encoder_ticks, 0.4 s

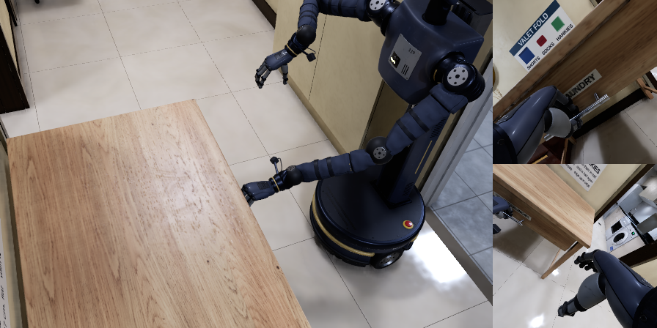R joints 42 64 -52 131 35 -78 63, 480 -253 888, 7 0 -100, 100 -5 7, 90, tips 15 -6 125, 21 99 125, 4 99 125, -12 100 122, -27 98 106. L joints 41 1 -52 31 -68 -25 112, 743 92 658, 57 1 -82, -82 2 -57, 0, tips 15 -37 124, 21 -50 124, 4 -48 125, -12 -52 121, -28 -51 109. Torso joints 651. Base. Camera 1206 1046 2046, -30 -60 -74, -92 38 6
2531,2779,1454,3536,2450,1165,2768,90,15,-6,125,21,99,125,4,99,125,-12,100,122,-27,98,106,2517,2058,1461,2398,1275,1766,3327,0,15,-37,124,21,-50,124,4,-48,125,-12,-52,121,-28,-51,109,651,0,0,2048

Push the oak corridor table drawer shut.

2531,2778,1453,3534,2450,1166,2767,90,15,-6,125,21,99,125,4,99,125,-12,99,122,-28,100,105,2540,2041,1454,2351,1248,1772,3380,0,18,-70,108,20,-46,123,5,-42,120,-13,-51,121,-25,-44,106,651,0,0,2048
